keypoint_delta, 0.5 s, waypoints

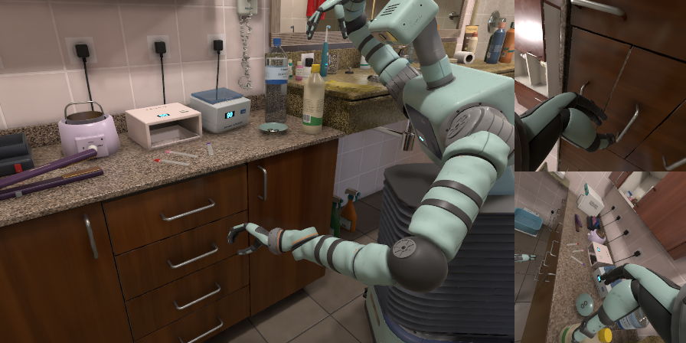R 201 27 1011, 0 100 0, -100 0 9, 81, tips 13 -10 103, 18 89 104, 3 90 105. L -59 550 728, -71 70 9, 56 64 -53, 23, tips 12 -21 104, 18 -57 105, 4 -57 105. Camera 673, 0 41 91, 100 1 0

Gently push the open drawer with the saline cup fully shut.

R500500500500500500500500500 L505497496503503497498497502t500501500i500500500m500500500
